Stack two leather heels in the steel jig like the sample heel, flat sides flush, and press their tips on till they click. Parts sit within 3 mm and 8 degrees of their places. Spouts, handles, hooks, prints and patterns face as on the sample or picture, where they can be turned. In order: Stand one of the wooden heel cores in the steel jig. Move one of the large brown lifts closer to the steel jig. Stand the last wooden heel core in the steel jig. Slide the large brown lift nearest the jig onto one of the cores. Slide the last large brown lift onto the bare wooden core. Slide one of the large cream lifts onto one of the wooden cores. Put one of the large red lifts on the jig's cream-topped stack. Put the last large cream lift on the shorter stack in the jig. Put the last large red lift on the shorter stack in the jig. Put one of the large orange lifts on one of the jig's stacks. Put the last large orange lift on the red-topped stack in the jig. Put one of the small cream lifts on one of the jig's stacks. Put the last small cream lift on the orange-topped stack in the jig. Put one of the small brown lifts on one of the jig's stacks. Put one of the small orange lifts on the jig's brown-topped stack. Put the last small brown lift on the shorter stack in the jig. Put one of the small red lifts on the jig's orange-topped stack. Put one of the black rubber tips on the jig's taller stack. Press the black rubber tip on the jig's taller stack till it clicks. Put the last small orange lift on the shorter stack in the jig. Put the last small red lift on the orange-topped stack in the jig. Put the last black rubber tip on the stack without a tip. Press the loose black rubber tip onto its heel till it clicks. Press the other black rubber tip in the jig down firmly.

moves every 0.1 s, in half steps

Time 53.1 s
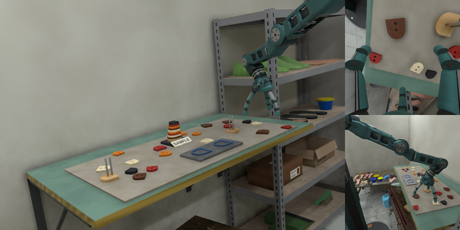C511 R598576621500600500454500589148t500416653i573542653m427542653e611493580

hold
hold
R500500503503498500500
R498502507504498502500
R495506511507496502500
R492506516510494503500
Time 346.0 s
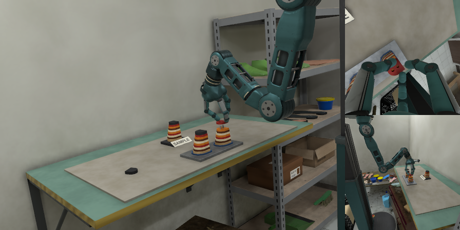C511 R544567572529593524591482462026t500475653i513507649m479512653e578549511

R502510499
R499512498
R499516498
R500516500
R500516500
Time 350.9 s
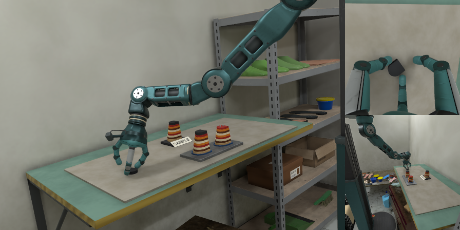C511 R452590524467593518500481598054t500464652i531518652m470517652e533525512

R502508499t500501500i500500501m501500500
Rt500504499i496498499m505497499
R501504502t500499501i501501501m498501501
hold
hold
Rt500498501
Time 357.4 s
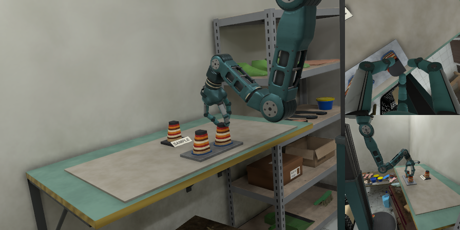C511 R544570572528593522591481463038t500471653i519511651m474515653e579549510

R500496500t500498500i502501500m498501500
R500484500t500497500i503502500m498501500
R500474500t500496500i504502500m497502500
R500480500i506503501m498501500
R500492500i506503501
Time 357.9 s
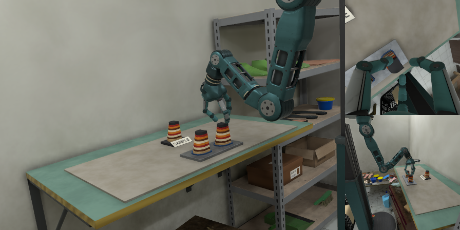C511 R544566572528593522591481463046t500467653i523513651m471517653e578549511

Ri505503502
hold
Ri502501501
hold
Rt500503500i497499500m503498500
R498498501497500503500t500506500i496497500m505497500
R497498499494500507500
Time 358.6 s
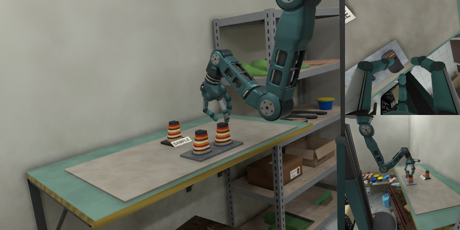C511 R544566572527594521591482463043t500470653i526515653m474515653e578549512

R499500498491500510500t500506500i495497500m505497500
R499504498489500514500t500506500i495497500m505497500
R499504498488500516500t500506500m505497500
R497504497486500517500t500506500i495497500m505497500
R497504497486500517500t500506500i495497500m505497500
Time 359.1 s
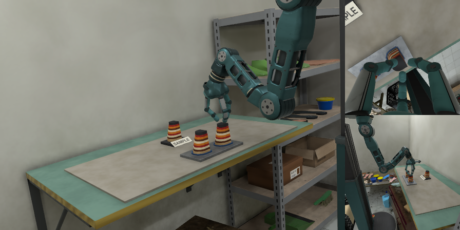C511 R543567571514599511593491465027t500479653i519511653m481511653e579548514

R497506497486500517500t500506500m505497500
R497506497488500516500t500506500i495497500m505497500
R499504498489500514500t500506500i495497500m505497500
R499502498491500510500t500506500i495497500m505497500
R499502498494500507500t500506500i495497500m505497500
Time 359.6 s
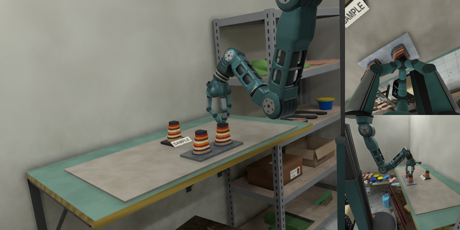C511 R542568570502600501594499465012t500487653i513508653m487507653e582548515

R499504498t500506500i495497500m505497500
R500506500498500501500t500506500i495497500m505497500
R500508500i495497500m505497500
R500510500t500502499i496498499m504498499
Rt500508496i491495495m509495495
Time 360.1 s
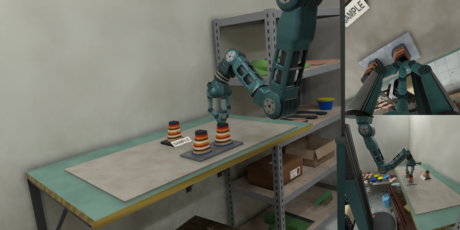C511 R542569570500600500594500465000t500493654i508505654m492505654e582549515

Rt500516491i481489487m519489487
Rt500523486i473485479m527484479
Rt500523485i473485478m527484478
Ri474485479
Rm526485479
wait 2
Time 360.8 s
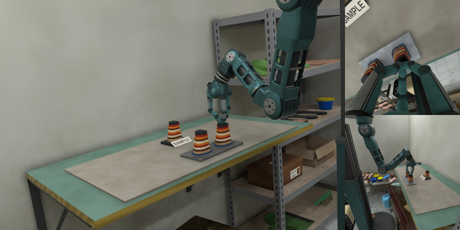C511 R542569570500600500594500465000t500495652i506503652m494503652e582549515

R500516500t500522486
R500526500
R500534500
R500542500
R500544500
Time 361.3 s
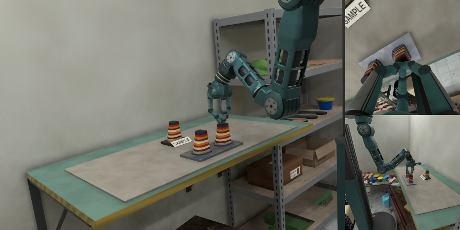C511 R542570570499600501594502465000t500495652i506503652m494503652e583549514

hold
hold
R500540500
R500530500
R500522500
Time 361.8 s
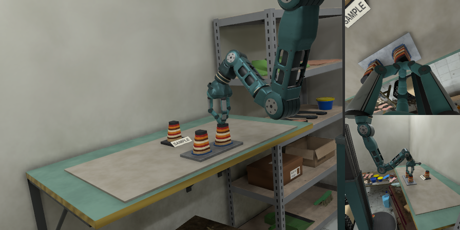C511 R542570570499600501594502465000t500495652i506503652m494503652e583549514

R500520500
hold
hold
R500504500t500518489i478487483m522487483
R500488500t500500496i495497493m505497493
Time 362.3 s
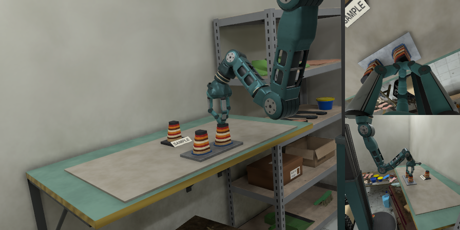C511 R542569570500600500594500465000t500494652i506503652m494503652e582549515

R498482501t500485499i515508499m485508499
R499482498t500479500i522513501m478513501
Rt500480502
Rt500485501
hold
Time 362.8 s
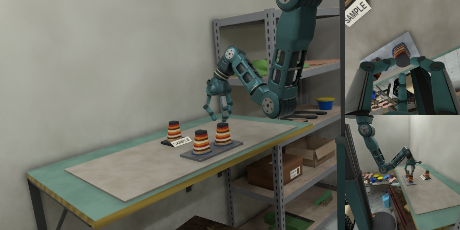C511 R542566569500600500594500465043t500472652i526515653m474515653e581548516

hold
hold
hold
hold
R500514500
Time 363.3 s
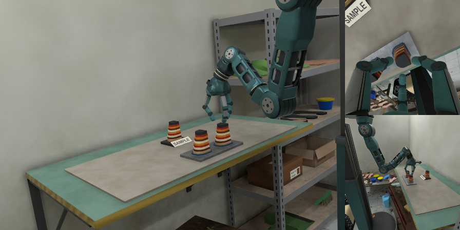C511 R542566569500600500594500465048t500468652i528516653m472516653e581548516

R500528500501500502500
R500528500
R500522500
R500514500
R500508500
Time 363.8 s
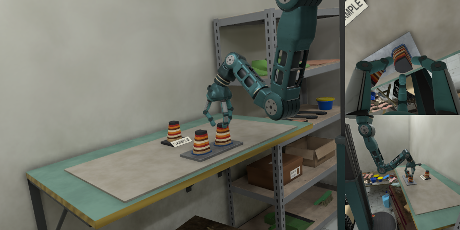C511 R541572570500600500594500465048t500468652i528516653m472516653e583549513

hold
hold
hold
Rt500505501i495497500m505497500
Rt500510500i490494500m510494500
Rt500512500i489494500m511494500
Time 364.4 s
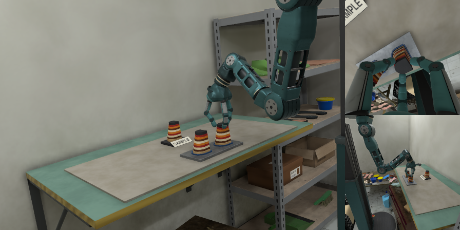C511 R541573570499600500594500465039t500472653i524514653m476514653e583549513

Rt500503499i495497499m505497499
Rt500505497i493496496m508496496
Rt500509495i488493493m512493493
Rt500509496i489494494
Rt500508497m511494495
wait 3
